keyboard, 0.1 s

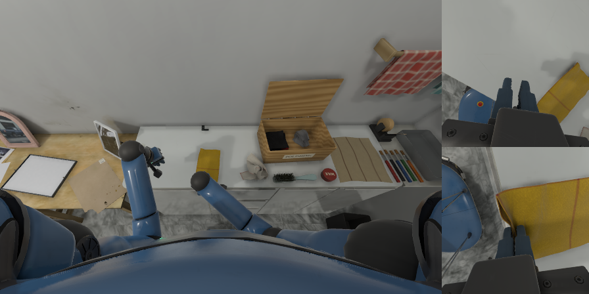R -75 818 280, 0 97 24, 1 -24 97, 7. L -283 698 357, 7 95 31, 87 -21 45, 13. Base. Head 0 58. Camera 832, 0 85 53, 100 0 0

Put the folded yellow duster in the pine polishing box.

R> x1
